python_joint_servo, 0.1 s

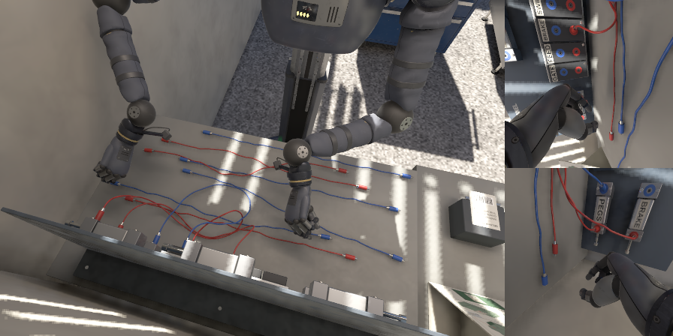R joints 36 72 -73 101 -5 -52 34, 510 -510 117, 22 -77 -60, 93 35 -11, 10, tips 15 29 124, 15 65 126, 6 44 74, -10 40 66, -21 39 60. L joints 19 10 -54 92 -35 -80 12, 524 106 79, 31 71 -63, -90 43 4, 10, tips 15 -29 124, 15 -65 125, 6 -43 74, -10 -40 66, -21 -39 59. Torso joints 865. Base. Camera 780 11 848, -46 -13 -88, -24 97 -1
right.servo_j([0.624, 1.258, -1.272, 1.766, -0.080, -0.908, 0.592])
right.gripper.move(0.010)
right.move_thumb(0.015, 0.029, 0.124)
right.move_index(0.015, 0.065, 0.126)
right.move_middle(0.006, 0.044, 0.074)
right.move_ring(-0.010, 0.040, 0.066)
right.move_little(-0.021, 0.039, 0.060)
left.servo_j([0.327, 0.181, -0.948, 1.614, -0.616, -1.403, 0.215])
left.gripper.move(0.010)
left.move_thumb(0.015, -0.029, 0.124)
left.move_index(0.015, -0.065, 0.125)
left.move_middle(0.006, -0.043, 0.074)
left.move_ring(-0.010, -0.040, 0.066)
left.move_little(-0.021, -0.039, 0.059)
torso.move(0.865)
base.move(0.000, 0.000, 0.000)

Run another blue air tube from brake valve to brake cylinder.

right.servo_j([0.577, 1.206, -1.248, 1.705, -0.112, -0.989, 0.734])
right.move_thumb(0.016, 0.029, 0.125)
right.move_index(0.016, 0.065, 0.126)
right.move_ring(-0.010, 0.040, 0.065)
left.servo_j([0.306, 0.160, -0.907, 1.594, -0.673, -1.480, 0.289])
left.move_thumb(0.015, -0.028, 0.124)
left.move_index(0.015, -0.064, 0.125)
left.move_middle(0.006, -0.044, 0.075)
left.move_ring(-0.010, -0.041, 0.066)
